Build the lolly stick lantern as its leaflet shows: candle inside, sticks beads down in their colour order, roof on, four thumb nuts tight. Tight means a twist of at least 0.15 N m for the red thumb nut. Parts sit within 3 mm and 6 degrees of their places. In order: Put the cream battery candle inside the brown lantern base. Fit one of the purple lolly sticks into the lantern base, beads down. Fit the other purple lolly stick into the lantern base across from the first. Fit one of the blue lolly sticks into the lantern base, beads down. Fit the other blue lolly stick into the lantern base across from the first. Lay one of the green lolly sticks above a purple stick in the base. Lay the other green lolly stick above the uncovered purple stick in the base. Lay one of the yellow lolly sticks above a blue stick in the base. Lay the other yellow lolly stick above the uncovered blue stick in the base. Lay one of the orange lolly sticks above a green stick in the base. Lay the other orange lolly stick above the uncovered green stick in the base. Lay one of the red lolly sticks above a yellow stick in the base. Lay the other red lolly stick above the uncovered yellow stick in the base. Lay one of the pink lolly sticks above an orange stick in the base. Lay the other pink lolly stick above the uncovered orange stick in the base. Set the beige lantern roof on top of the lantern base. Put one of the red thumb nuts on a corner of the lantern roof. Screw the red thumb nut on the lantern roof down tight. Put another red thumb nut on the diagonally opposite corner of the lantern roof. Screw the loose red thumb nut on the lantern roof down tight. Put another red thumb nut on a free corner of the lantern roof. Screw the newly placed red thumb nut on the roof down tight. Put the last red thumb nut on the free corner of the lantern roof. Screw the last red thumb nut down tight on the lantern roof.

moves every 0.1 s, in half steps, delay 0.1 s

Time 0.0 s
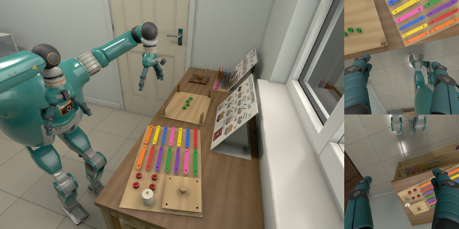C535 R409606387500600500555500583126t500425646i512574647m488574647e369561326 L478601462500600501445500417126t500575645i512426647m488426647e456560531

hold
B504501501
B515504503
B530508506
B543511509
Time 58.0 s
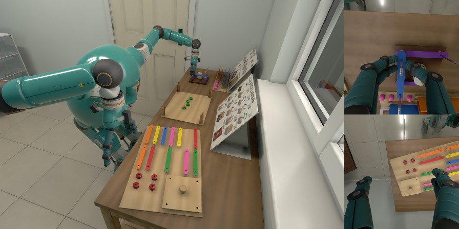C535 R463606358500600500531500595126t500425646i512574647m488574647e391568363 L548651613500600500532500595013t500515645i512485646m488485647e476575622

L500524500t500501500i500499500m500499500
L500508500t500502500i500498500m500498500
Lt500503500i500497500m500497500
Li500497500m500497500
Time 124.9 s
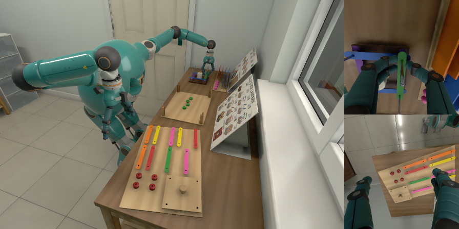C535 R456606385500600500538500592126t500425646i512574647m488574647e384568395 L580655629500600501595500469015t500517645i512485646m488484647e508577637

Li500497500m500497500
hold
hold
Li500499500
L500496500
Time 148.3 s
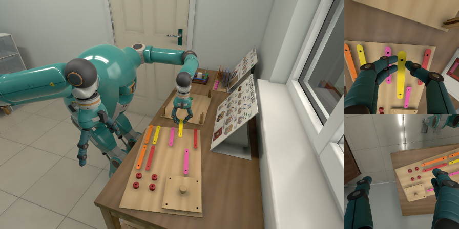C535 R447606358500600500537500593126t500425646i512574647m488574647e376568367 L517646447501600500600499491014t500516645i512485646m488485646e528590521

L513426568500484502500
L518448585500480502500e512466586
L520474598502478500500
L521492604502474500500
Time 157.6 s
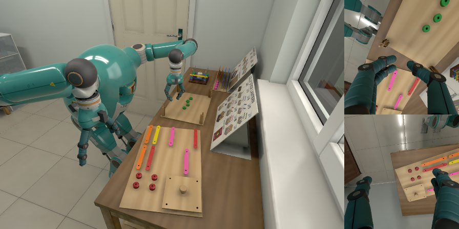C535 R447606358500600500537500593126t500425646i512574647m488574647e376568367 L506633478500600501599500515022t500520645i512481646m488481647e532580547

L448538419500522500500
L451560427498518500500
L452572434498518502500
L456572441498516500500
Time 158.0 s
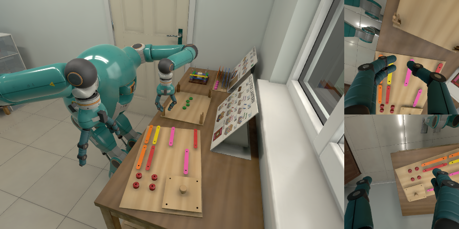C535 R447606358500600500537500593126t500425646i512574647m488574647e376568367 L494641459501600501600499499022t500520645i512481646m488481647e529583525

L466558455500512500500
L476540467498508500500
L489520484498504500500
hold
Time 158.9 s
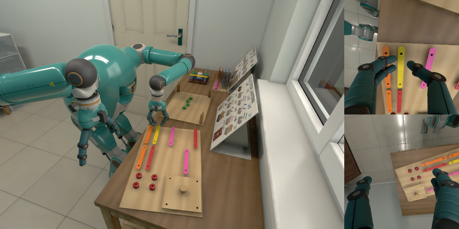C535 R447606358500600500537500593126t500425646i512574647m488574647e376568367 L486654448500600500599500488022t500520645i512481646m488481647e525592512

L500536502
L500538500500498500500t500496500i500504500m500504500
L500528500m500505500
L500516500t500496500i500504500
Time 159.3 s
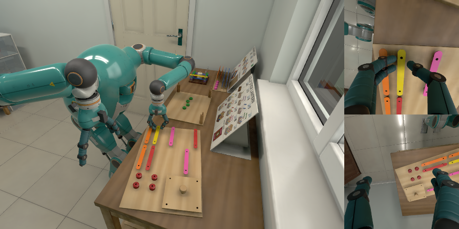C535 R447606358500600500537500593126t500425646i512574647m488574647e376568367 L486662448500600500599500489021t500520645i512481646m488481647e525596512

Lt500496500i500505500m500505500
Lt500499500i500501500m500501500
Lt500497499i500502499m500503499
Lt500493497i500504498m500505498
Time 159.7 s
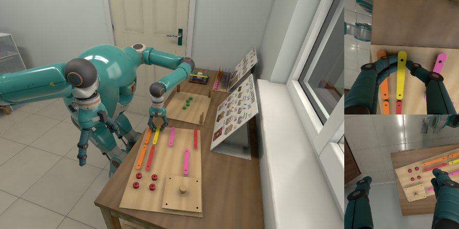C535 R447606358500600500537500593126t500425646i512574647m488574647e376568367 L486663448500600500599500489015t500517646i512484647m488484647e525597512

Lt500491496i500506497m500507497
Li500506498
L500498500t500492497m500507498
L500480500i500507498
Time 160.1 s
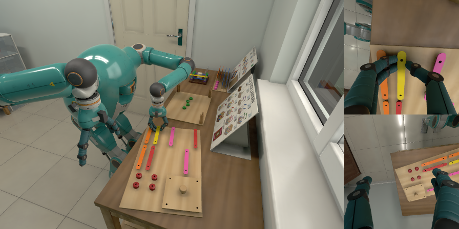C535 R447606358500600500537500593126t500425646i512574647m488574647e376568367 L486664448500600500599500489013t500516645i512485646m488485646e525597512

L502458502
L508430512500498500500
L517412526500494500500
L529414542500490502500
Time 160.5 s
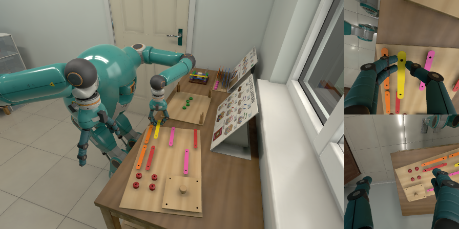C535 R447606358500600500537500593126t500425646i512574647m488574647e376568367 L487652450501600500600499490013t500516645i512485646m488485647e526592513

L540424557500486502500
L548434568502484500500e519456581
L550446577502484500500
L551460583502482500500
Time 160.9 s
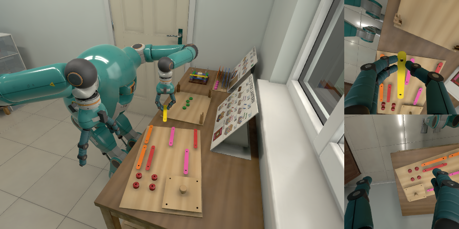C535 R447606358500600500537500593126t500425646i512574647m488574647e376568367 L496636463500600500600500501013t500516645i512485646m488485647e530582528

L552474587500480500500
L554486590500480500500
L554496590502480500500
L554500592502478500500
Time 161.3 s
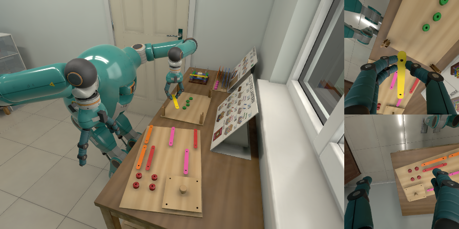C535 R447606358500600500537500593126t500425646i512574647m488574647e376568367 L508631483500600499599500516013t500516645i512485646m488485647e531579551

L554500592502478500500e473490609
L551500593500480500500
L551500593500480500500
L549502595502480500500
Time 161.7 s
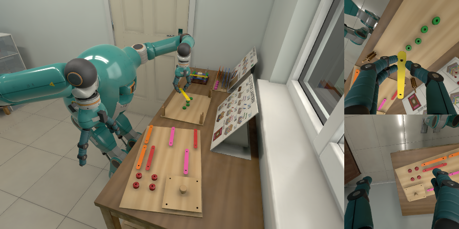C535 R447606358500600500537500593126t500425646i512574647m488574647e376568367 L520631504500600499595501532013t500516645i512485646m488485647e525578576

L547500597502478498500
L545500596500478498500
L543500596500480500500
L542500598502480500500
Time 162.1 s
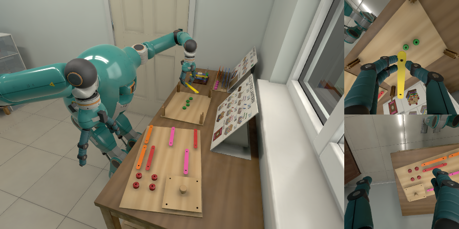C535 R447606358500600500537500593126t500425646i512574647m488574647e376568367 L530631525500600499588500547013t500516645i512485646m488485647e513576595

L540500599502478500500
L536500601500478500500
L535500602500478498500
L536498601500480498500
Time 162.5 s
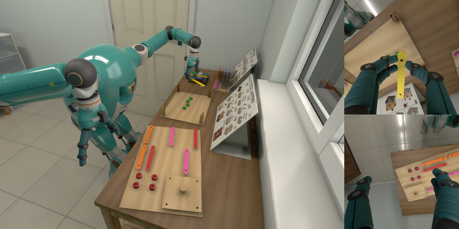C535 R447606358500600500537500593126t500425646i512574647m488574647e376568367 L539631547500600499580501561013t500516645i512485646m488485647e499572608

L534498600500480500500
L533500602502478500500
L531502602502478500500
L529500601500480500500e469496514
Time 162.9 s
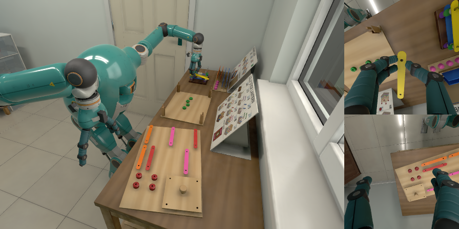C535 R447606358500600500537500593126t500425646i512574647m488574647e376568367 L546631570500600500569500573013t500516645i512485646m488485647e488569614

L527500601500480498500
L527500603500478498500
L522502606502478500500
L521500604502480500500
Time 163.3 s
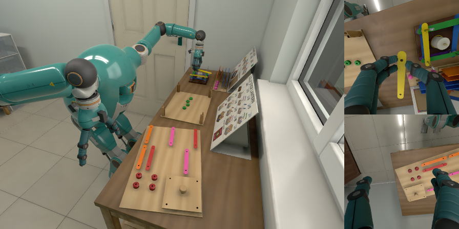C535 R447606358500600500537500593126t500425646i512574647m488574647e376568367 L552631593500600499556501583013t500516645i512485646m488485647e482567617

L521500604500480498500
L518502605500480498500
L517502605502480500500
L515500601502480500500
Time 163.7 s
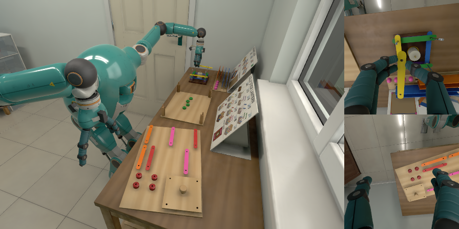C535 R447606358500600500537500593126t500425646i512574647m488574647e376568367 L556631616500600499543501590013t500516645i512485646m488485647e481567617

L513502590502482500500
L508512563502486498500
L506522534
L502516513500498500500
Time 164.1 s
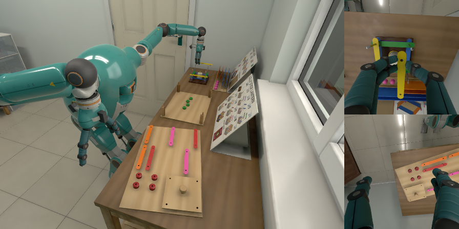C535 R447606358500600500537500593126t500425646i512574647m488574647e376568367 L559633633500600500531500595013t500516645i512485646m488485647e486569615

L502504502
hold
hold
hold
L496500509
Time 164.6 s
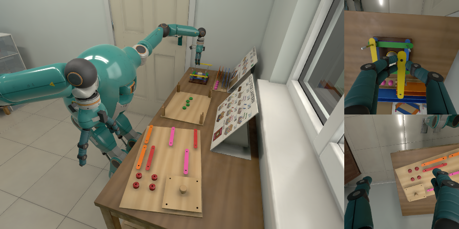C535 R447606358500600500537500593126t500425646i512574647m488574647e376568367 L559634634500600500531500595013t500516645i512485646m488485647e487570615

L492502519500502498500
L492502523500504498500
L492502523m500508497
L495502515
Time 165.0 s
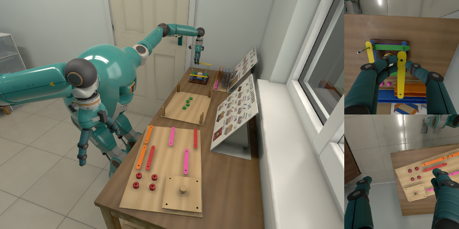C535 R447606358500600500537500593126t500425646i512574647m488574647e376568367 L558634637501600500533500594013t500516645i512485646m488485647e486569615

L499504506
L500508500
L500512500
L500512500
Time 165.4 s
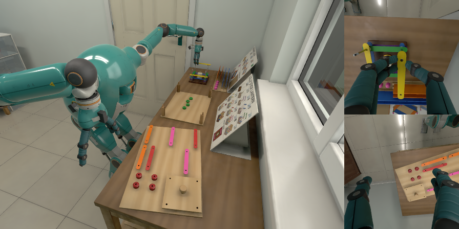C535 R447606358500600500537500593126t500425646i512574647m488574647e376568367 L557635639501600500533500594013t500516645i512485646m488485647e486570615

L500512500
L500508500
L500504500
hold
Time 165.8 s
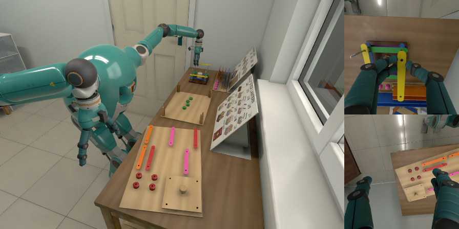C535 R447606358500600500537500593126t500425646i512574647m488574647e376568367 L557638639501600500533500594013t500516645i512485646m488486646e486570615

hold
L500500498502502500500
hold
L500504500
L500508500
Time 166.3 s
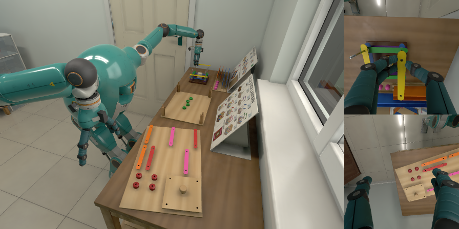C535 R447606358500600500537500593126t500425646i512574647m488574647e376568367 L557638639501600501534499594013t500516645i512485646m488486646e486570615

L500510500
L500508500
hold
hold
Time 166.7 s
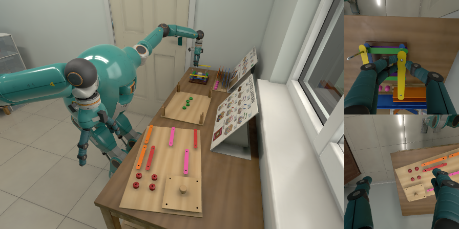C535 R447606358500600500537500593126t500425646i512574647m488574647e376568367 L557640639501600501534499594013t500516645i512485646m488486646e486570615

hold
L502514500
L502528500
L500542500
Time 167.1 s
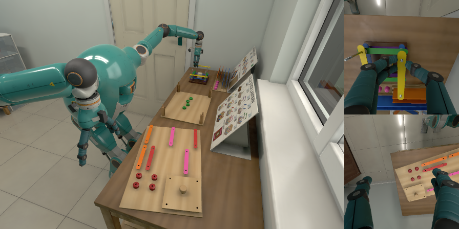C535 R447606358500600500537500593126t500425646i512574647m488574647e376568367 L557642639500600501534499594013t500516645i512485646m488486646e487570615

L500548500
L502538500
L502524500t500495498i500505498m500505498
L500514500t500498499i500502499m500502499
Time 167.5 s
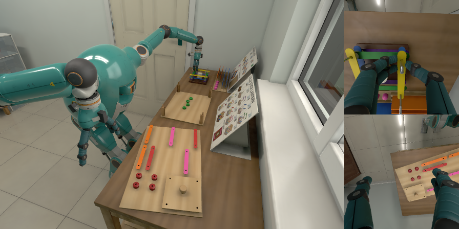C535 R447606358500600500537500593126t500425646i512574647m488574647e376568367 L557650639500600501534499594013t500516645i512485646m488485646e489572615

L500510500t500501500i500499500m500499500
Lt500502500i500498500m500498500
Lt500503500i500497500m500497500
hold
Lt500501500
